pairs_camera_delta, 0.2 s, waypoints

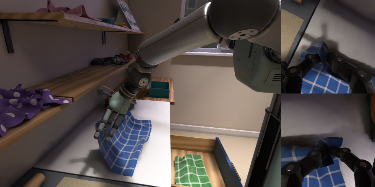R -70 6 987, -56 75 35, 17 -31 93, 0, tips 0 -8 144, 23 77 145, 0 9 147, -23 87 141. L -143 109 641, -60 72 34, -14 -52 84, 0, tips 0 5 145, 23 -86 142, 0 -11 148, -23 -78 145. Base. Camera 1268, 2 -95 -32

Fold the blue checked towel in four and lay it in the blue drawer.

R: position x=+2 y=+21 z=+1 rotation rx=+0.0 ry=+0.1 rz=-0.2 thumb thumb_x=+0 thumb_y=+14 thumb_z=-7 index index_x=+0 index_y=+0 index_z=+0 middle middle_x=+0 middle_y=-24 middle_z=-13 ring ring_x=+0 ring_y=+2 ring_z=-1 | L: position x=+4 y=+23 z=+2 rotation rx=+0.0 ry=+0.1 rz=-0.2 thumb thumb_x=+0 thumb_y=-33 thumb_z=-24 index index_x=+0 index_y=+0 index_z=+0 middle middle_x=+0 middle_y=+49 middle_z=-39 ring ring_x=+0 ring_y=+0 ring_z=+0 | base forward=+0 left=+0 turn_left=+0.0
